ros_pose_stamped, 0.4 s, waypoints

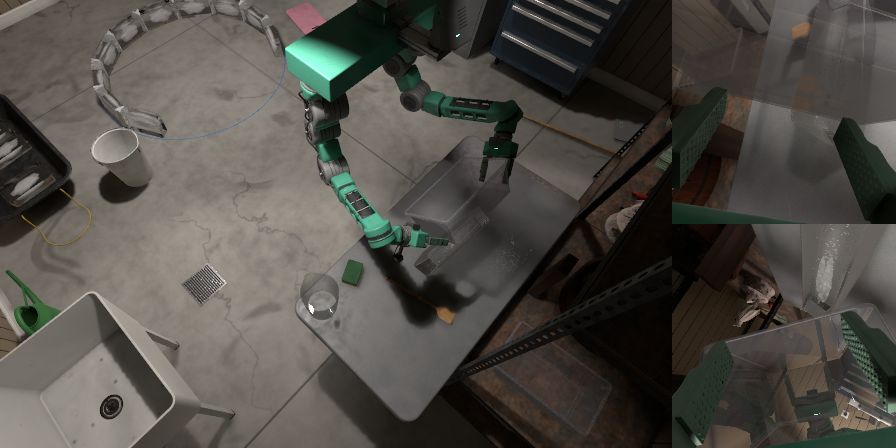R 483 -206 1038, 44 71 -55, -77 0 -63, 88. L 484 132 1040, 45 -72 -53, -77 0 -64, 88. Base. Camera 675 -822 2233, -35 31 -88, 70 71 -2
right_pose: {position: {x: 0.4827, y: -0.2057, z: 1.0383}, orientation: {x: -0.707, y: 0.522, z: 0.039, w: 0.475}}
right_gripper: {position: 0.0883}
left_pose: {position: {x: 0.4844, y: 0.1322, z: 1.0399}, orientation: {x: 0.518, y: -0.706, z: 0.482, w: 0.036}}
left_gripper: {position: 0.0881}
base: {forward: 0.0000, left: 0.0000, turn_left: 0.000}

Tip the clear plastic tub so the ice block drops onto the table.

right_pose: {position: {x: 0.3941, y: -0.1803, z: 0.9862}, orientation: {x: -0.679, y: 0.601, z: 0.200, w: 0.371}}
right_gripper: {position: 0.0905}
left_pose: {position: {x: 0.3938, y: 0.1278, z: 0.9859}, orientation: {x: 0.601, y: -0.680, z: 0.369, w: 0.200}}
left_gripper: {position: 0.0908}
